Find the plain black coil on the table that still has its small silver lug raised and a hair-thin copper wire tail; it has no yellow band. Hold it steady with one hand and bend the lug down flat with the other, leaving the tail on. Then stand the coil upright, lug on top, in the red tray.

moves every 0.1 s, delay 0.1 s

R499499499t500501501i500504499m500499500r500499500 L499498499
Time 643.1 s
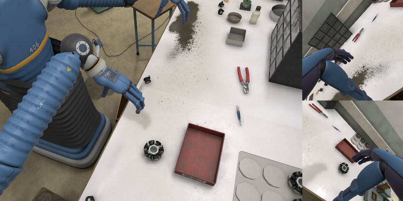C554 R473657366500600500594500467116t515473639i523611642m506611642r489611637e386639274 L522666498500600500406500533116t515527639i523389642m506389642r489388637e459691592

Rt501506502i501510497m500486501r500486502
Rt501504501r499486502
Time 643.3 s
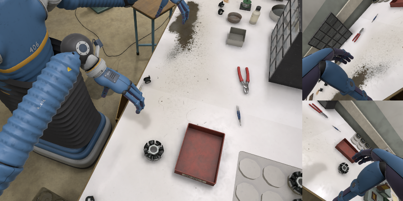C554 R473657366500600500594500466116t515477640i523615641m506607642r489608638e386639274 L522666498500600500406500533116t515527639i523389642m506389642r489388637e459691592

R498498500t501504501m502489501r497486502
Rt500503501m501486499r496486500 L498498500
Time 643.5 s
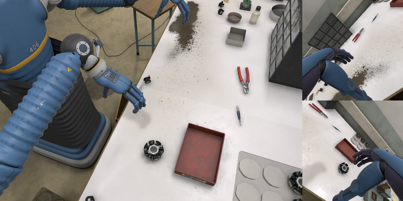C554 R473657366500600500594500466115t516479640i524620639m507597643r488597640e386639274 L522666498500600500406500533116t515527639i523389642m506389642r489388637e459691592

Rt500505502m499486499r496486500
Rm497487499r498486499
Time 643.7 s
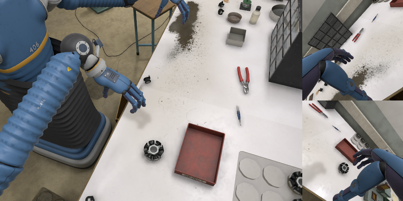C554 R472657366500600500594500466108t516481641i524620639m507587642r485587639e386639274 L522666498500600500406500533116t515527639i523389642m506389642r489388637e458691592

Rt500503501m498487497r500487498
Rt501504501m499487497r501487498
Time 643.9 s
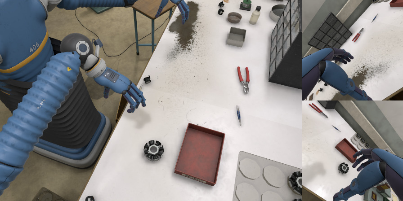C554 R472657366500600500594500466102t516483642i524620639m505580641r485579639e386639274 L522666498500600500406500533116t515527639i523389642m506389642r489388637e459691592

Rt501505502m500487497r501487497
Rt501506502m500488496r501488497
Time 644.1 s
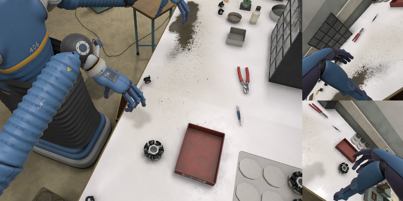C554 R472657366500600500594500466094t517486643i524620639m505571639r485570637e386639274 L522666498500600500406500533116t515527639i523389642m506389642r489388637e459691592

Rt501507502m500488495r502488496
Rt501508502m500488495r502488495
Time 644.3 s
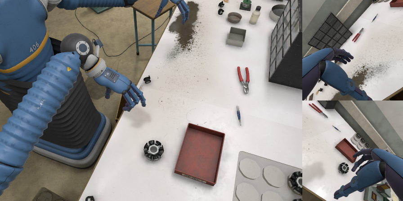C554 R472657366500600500594500466087t517490644i524620639m505563636r486562635e386639274 L522666498500600500406500533116t515527639i523389642m506389642r489388637e459691592

Rt501511502m500489494r502489495
Rt501511502m500489494r501489494
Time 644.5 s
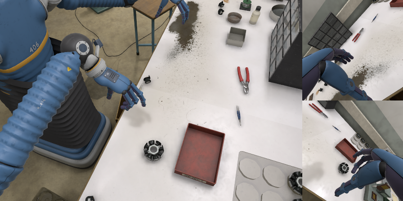C554 R472657366500600500594500466077t518496646i524620639m505555633r488554631e386639274 L522666498500600500406500533116t515527639i523389642m506389642r489388637e459691592

Rt501511501m500490493r501489494
R498497499t502513501m500490493r501490493
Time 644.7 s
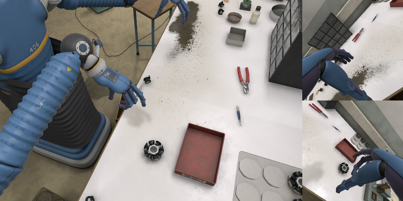C554 R472657366500600500594500466066t519503647i524620639m505549628r488547627e386639274 L522666498500600500406500533116t515527639i523389642m506389642r489388637e459691592

Rt502513500m500491492r502490493
R498498499t502516500m500491492r502491493
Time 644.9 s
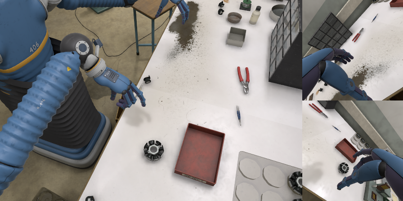C554 R472656366500600500594500466055t520511647i524620639m505542623r489541622e386639274 L522666498500600500406500533116t515527639i523389642m506389642r489388637e459691592

Rt502517500m501492492r501491492
Rt502520499m500492491r500492492
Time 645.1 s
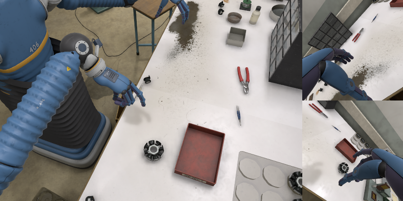C554 R472656366500600500594500466042t521521647i524620639m505537618r490535617e385639274 L522666498500600500406500533116t515527639i523389642m506389642r489388637e459691592

Rt502519498m500493491r500492492 Lt501500500i500499500
Rt502517498m500493491r501493491 Lt518487504i501490497m500495500r500499500
